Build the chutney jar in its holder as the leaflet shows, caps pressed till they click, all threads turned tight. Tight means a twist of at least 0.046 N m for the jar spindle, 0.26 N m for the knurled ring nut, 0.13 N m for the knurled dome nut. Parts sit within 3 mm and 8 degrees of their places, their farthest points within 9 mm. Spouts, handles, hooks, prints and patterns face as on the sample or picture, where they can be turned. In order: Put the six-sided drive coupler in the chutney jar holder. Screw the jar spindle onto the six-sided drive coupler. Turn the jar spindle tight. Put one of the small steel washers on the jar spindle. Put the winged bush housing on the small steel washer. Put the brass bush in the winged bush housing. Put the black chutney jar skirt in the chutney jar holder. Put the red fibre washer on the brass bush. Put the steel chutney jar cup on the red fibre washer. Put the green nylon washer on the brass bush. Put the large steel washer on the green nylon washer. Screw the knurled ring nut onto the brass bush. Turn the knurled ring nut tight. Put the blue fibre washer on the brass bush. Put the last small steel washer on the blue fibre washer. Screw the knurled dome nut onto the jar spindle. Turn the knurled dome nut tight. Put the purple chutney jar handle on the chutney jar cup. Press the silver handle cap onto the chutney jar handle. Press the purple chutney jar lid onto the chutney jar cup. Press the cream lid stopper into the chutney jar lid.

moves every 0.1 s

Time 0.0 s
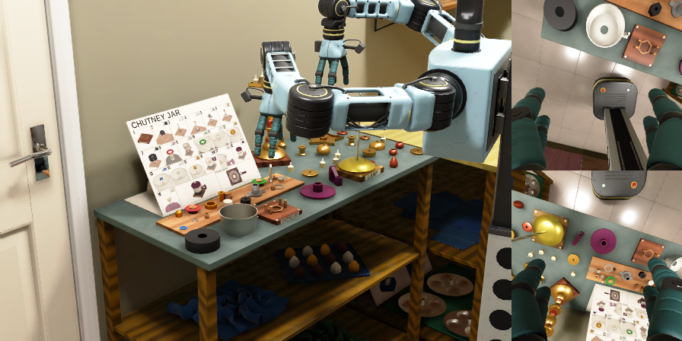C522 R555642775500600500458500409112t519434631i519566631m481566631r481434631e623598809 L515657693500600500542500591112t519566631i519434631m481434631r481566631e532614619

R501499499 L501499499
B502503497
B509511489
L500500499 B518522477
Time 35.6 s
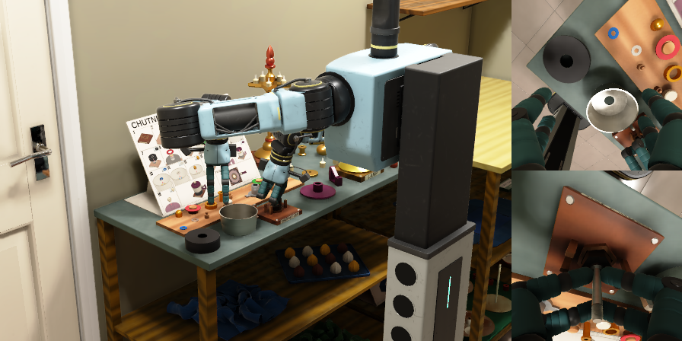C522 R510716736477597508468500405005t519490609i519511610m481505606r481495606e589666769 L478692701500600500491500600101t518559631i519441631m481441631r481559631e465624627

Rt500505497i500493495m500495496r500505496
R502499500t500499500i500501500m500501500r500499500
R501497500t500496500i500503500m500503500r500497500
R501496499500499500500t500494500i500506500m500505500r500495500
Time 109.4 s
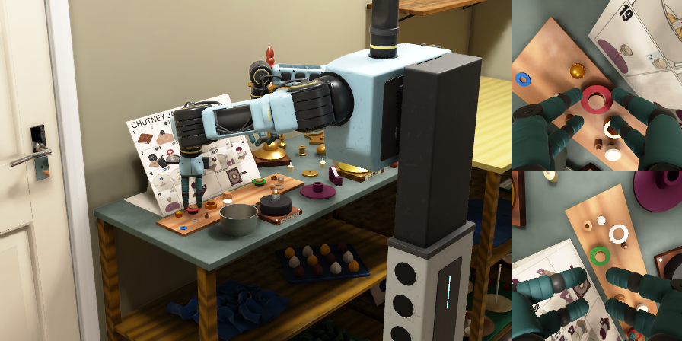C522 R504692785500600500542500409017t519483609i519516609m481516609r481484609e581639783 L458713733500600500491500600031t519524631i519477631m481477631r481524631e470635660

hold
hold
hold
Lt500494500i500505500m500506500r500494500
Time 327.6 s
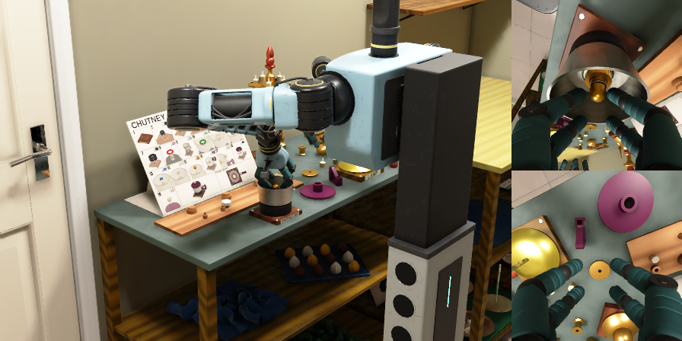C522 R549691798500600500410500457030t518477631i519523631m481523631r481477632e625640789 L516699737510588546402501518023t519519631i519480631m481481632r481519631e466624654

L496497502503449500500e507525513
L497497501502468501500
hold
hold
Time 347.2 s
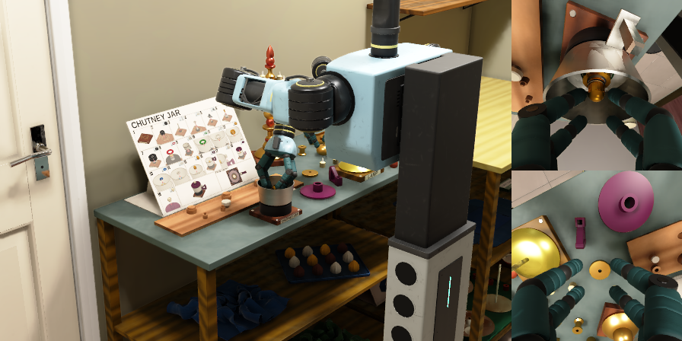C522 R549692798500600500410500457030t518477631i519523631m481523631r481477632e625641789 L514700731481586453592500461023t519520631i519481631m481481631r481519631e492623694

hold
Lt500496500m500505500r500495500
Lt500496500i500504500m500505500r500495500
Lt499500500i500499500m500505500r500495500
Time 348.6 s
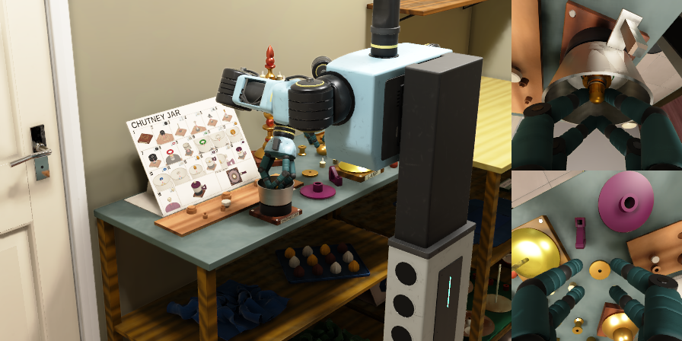C522 R549692798500600500410500457030t518477631i519523631m481523631r481477632e625641789 L513701731480586453592500461011t519513630i519486630m481495630r481505631e492623694

L500500499501505500500t500471482r500460463
L499499499501511500500t500472483m500540464
L498499500501521500500
L498499500500528501500
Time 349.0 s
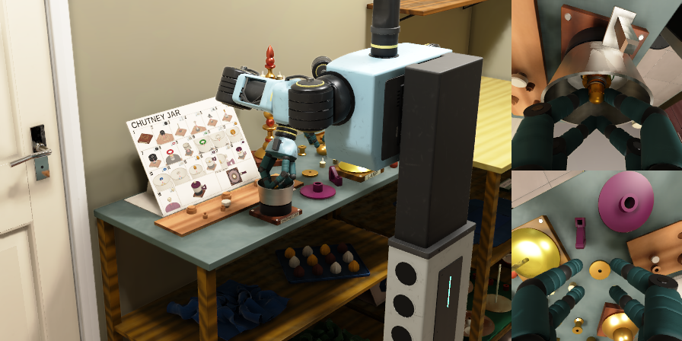C522 R549691798500600500410500457030t518477631i519523631m481523631r481477632e625641789 L513701731474587457586500449011t519513629i519486630m481495630r481504630e492623694

L498499501500533501500
L498499501500535501500
L498499501500536500500
L498499501500536500500
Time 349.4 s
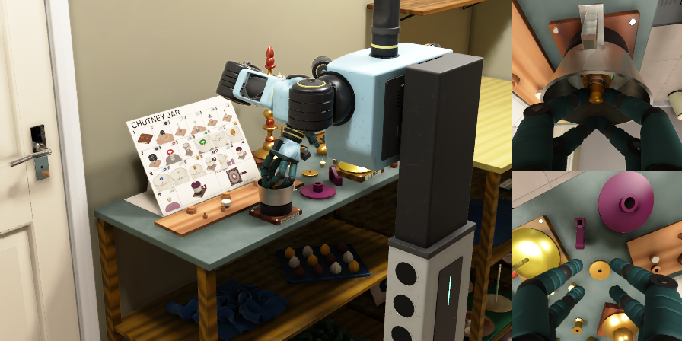C522 R549691798500600500410500457030t518477631i519523631m481523631r481477632e625641789 L512701732460586470561501421011t520512629i519486630m481495630r481504630e493620694

L499499501500531500500
L500500501500525500500t498474485
L501500501500516500500
Li500542467
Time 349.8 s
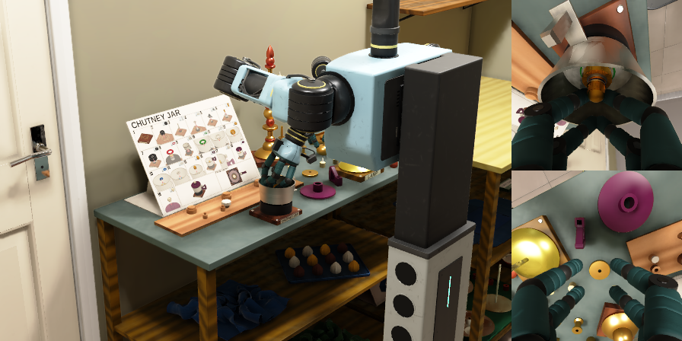C522 R549691798500600500410500457030t518477631i519523631m481523631r481477632e625641789 L511701733453586481538501408008t518512629i519487630m481496630r481505630e492617694

hold
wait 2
L500499499500500500500
hold
hold
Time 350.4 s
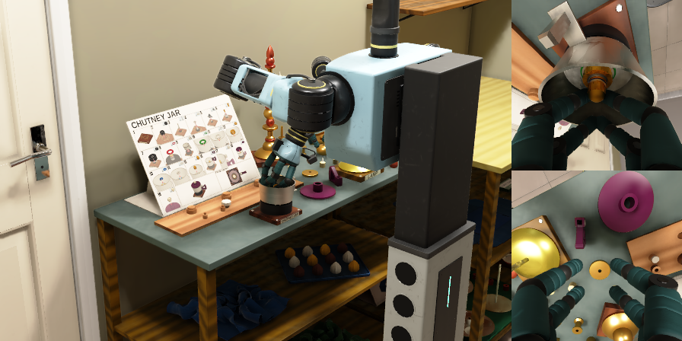C522 R549692798500600500410500457030t518477631i519523631m481523631r481477632e626641789 L511701733452586482536501407008t517512629i519488629m481496630r481505630e492616694

hold
hold
hold
Lm500539464r500461463
Lt502475485i500539469m500538464
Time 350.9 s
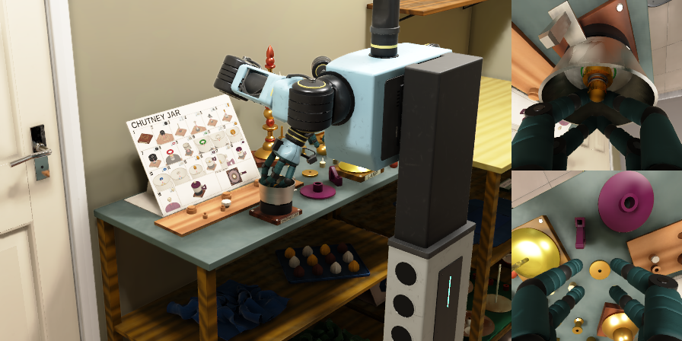C522 R549692798500600500410500457030t518477631i519523631m481523631r481477632e625641789 L511701733452586482537501407007t517511629i519488629m481496630r481505630e492616694

Lt501482491i500530481m500529478r500470477
Lt500495498i500509496m500507495r500492495
Lt500501500i500498500m500495500r500505500
Lt500503500i500496500m500492500r500507500
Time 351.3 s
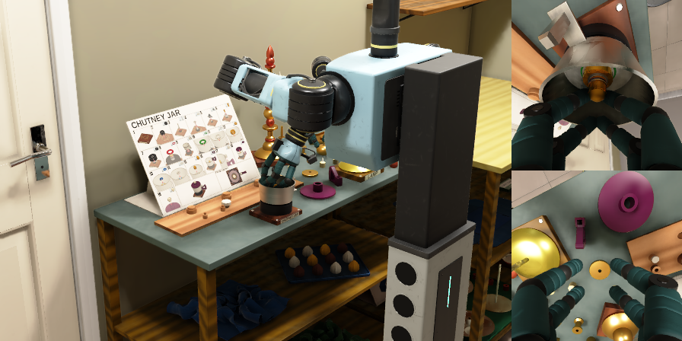C522 R549691798500600500410500457030t518477631i519523631m481523631r481477632e625641789 L511701733452586482537501407012t517514629i519486630m481493630r481507630e492616694

Lt500505500i500495500m500490501r500510501
Lt501508501i500492501m500486501r500514501
Lt501509501i500492501
Lt501505501i500498501
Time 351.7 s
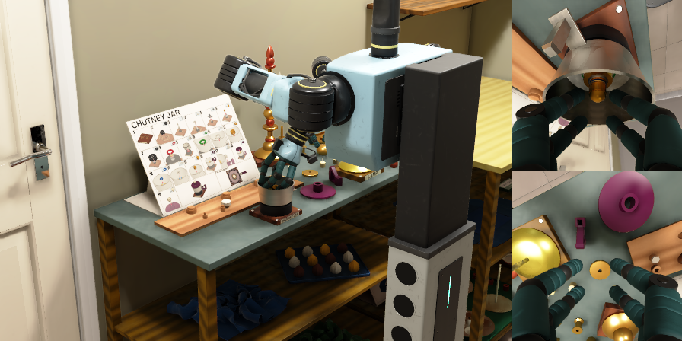C522 R549692798500600500410500457030t518477631i519523631m481523631r481477632e625641789 L511701733452586482537501407028t518523630i519478630m481480630r481521631e492616694

Lt501499501r500503500
L501500498m500499501
L501500498500500499500r500499500
L502499498m500500501
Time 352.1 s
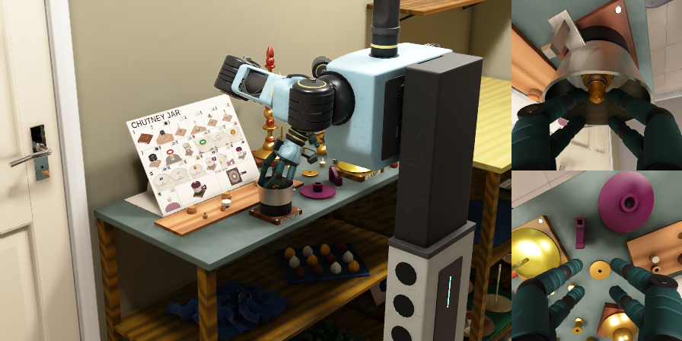C522 R549692798500600500410500457030t518477631i519523631m481523631r481477632e625641789 L511701733452586482537501407025t518521631i519480631m481479631r481521631e492616694

L501497498
L501491499
L500484499m500501500
L500476499
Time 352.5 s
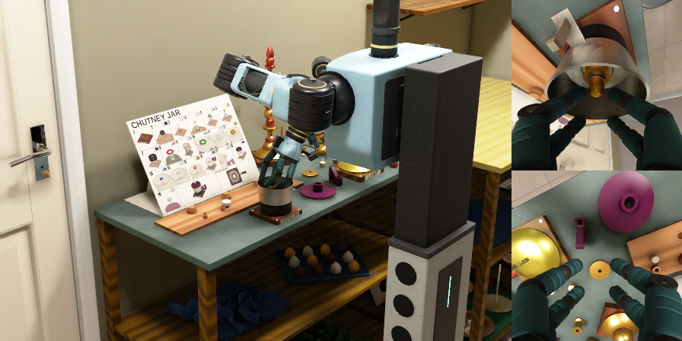C522 R549692798500600500410500457030t518477631i519523631m481523631r481477632e625641789 L512698733453586482537500407024t518520631i519480631m481479631r481521631e491615693

L500471498
L500474498
L500480498
hold
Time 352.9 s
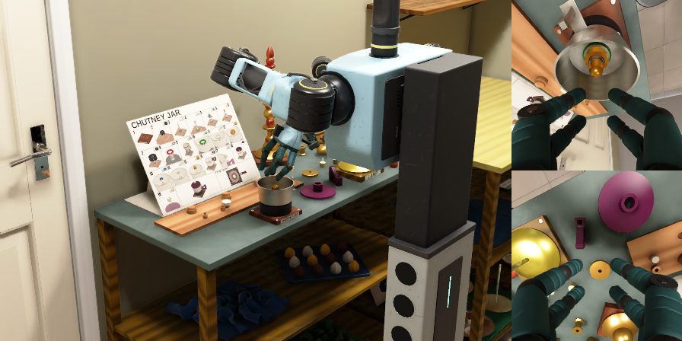C522 R549691798500600500410500457030t518477631i519523631m481523631r481477632e625641789 L512690733453586482536500407024t518520631i519480631m481480631r481521631e490611692

L500494499
hold
hold
hold
R501499498 L499500499t500501500i500498500m500499500r500501500
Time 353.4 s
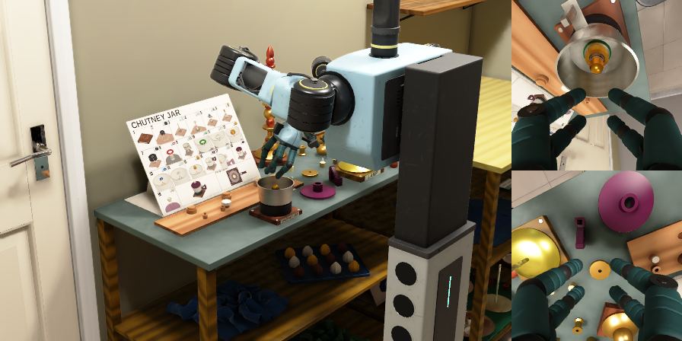C522 R549692798500600500410500457030t518477631i519523631m481523631r481477632e625641789 L512689733453586482537500407024t518520631i519480631m481480631r481521631e490610692

R506501496 L494500499501499498500t500507500i500493500m500493500r500506500
R512505493 L485500499502497495500
R522514488 L468499499505494489500r500505500
R529523484 L452498499508492483500
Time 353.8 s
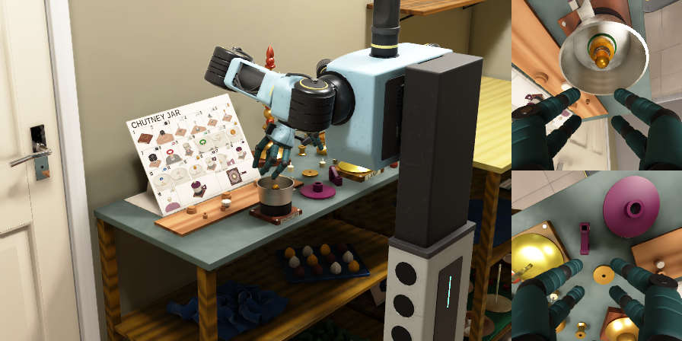C522 R554694797500600500410500457030t518477631i519523631m481523631r481477632e629640789 L506689733460590483540500408037t518527631i519474631m481473631r481526631e486610689

R527531485 L437498499511490478500
R521535488 L429498498512488476500
R512531492 L427499499513488476500
R506523496 L431501499513488479500
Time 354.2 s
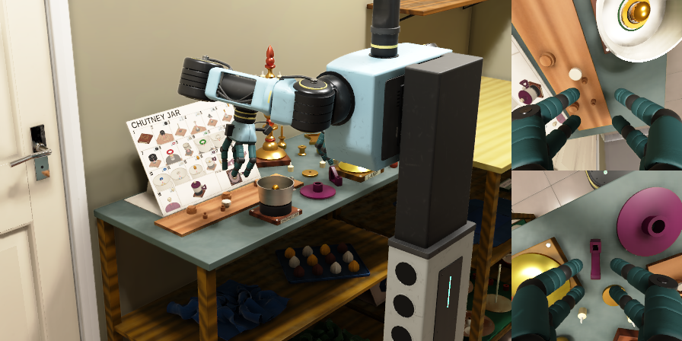C522 R560704793500600500410500457030t518477631i519523631m481523631r481477632e636640787 L485689733486599491551500414038t518527631i519473631m481473631r481527631e472611670

R502513498 L446505499511491483500
R501506499 L461507498509493489500
L478507498
L490504498503498497500
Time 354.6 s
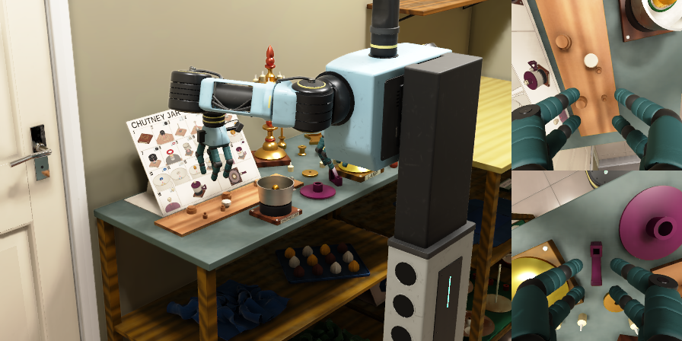C522 R560707793500600500410500457030t518477631i519523631m481523631r481477632e636640786 L473691733499600500558501418038t518527631i519473631m481473631r481527631e467615660

hold
L500500499
hold
hold
R500502498
